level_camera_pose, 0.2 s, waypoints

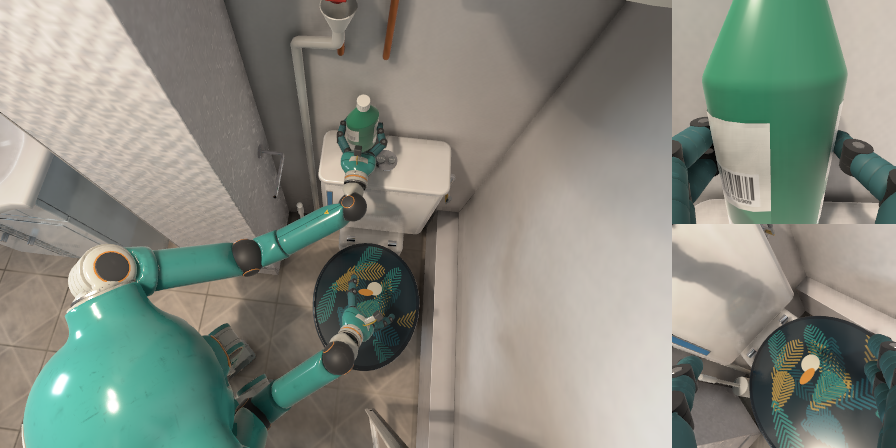R 93 1108 169, 38 65 65, 64 33 -70, 126, tips 0 -75 146, 12 74 147, -12 74 147. L 70 933 603, 13 -1 99, 99 0 -13, 66, tips 0 44 145, 12 -39 146, -12 -40 146. Camera 1823, 0 94 33, 100 0 0
R523777292538565565564533430126t500500500i500500500m500500500 L517733401513499599599500487066t500500500i500500500m500500500

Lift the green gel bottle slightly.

L517733401514500599599500486052t500463490i500530492m500532492
